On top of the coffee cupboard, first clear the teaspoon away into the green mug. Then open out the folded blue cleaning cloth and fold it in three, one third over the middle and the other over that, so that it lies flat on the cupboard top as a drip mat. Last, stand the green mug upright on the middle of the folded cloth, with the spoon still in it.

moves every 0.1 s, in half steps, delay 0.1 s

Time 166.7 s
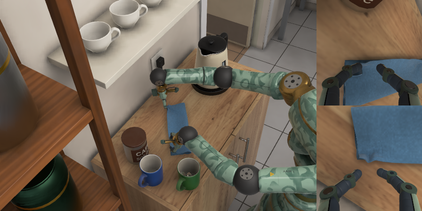C547 R482769501508599511510510401018t500485596i500514597e542730496 L488769448463583542494453588017t500514597i500486597e547727383

hold
hold
R514506492t500505500i500495500 L510480497496500499500
R524514484502500499500 L515458495492500500500
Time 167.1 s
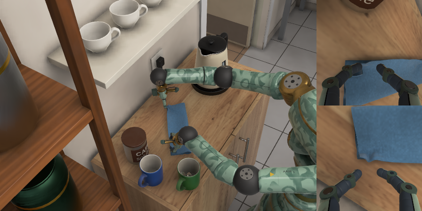C547 R483770501508599511509511401016t500486596i500514597e544731497 L488768448463583541494454588017t500514597i500486597e546726383

R532518480504500501500t500505500i500495500 L529440491489502499500
R533522478504500501500t500505500i500495500 L545432484486502494500
R526526488504500501500t500505500i500495500 L564436470481500491500
R511528501t500505500i500495500 L580444459478498488500
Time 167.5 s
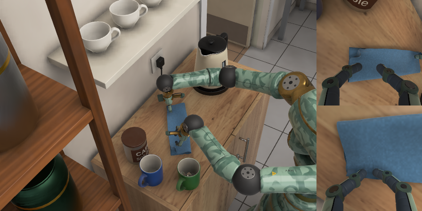C547 R488775498507599514510513401005t500492597i500508597e548734500 L495756446466588534494462592017t500514597i500486597e545719379

R499520511t500505500i500495500 L586452451477498486500
R495508518t500502499i500497499 L586458445479498485500
R492502521t500511494i500485491 L583464435479498487500
R490500522t500522484i500470475 L578470426480496489500
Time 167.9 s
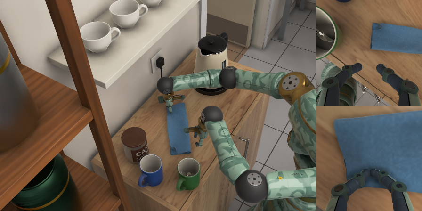C547 R487779501507599515509514401000t500497596i500504596e548735500 L516746433475596516489481597017t500514597i500486597e546708366

R490498522t500529472i500464456 L569476417483494493500
R491498519t500529470i500464452 L561482411486494494500
R494498516 L557486405486494494500
R498494513500502500500t500524476i500463451 L554488409488494493500
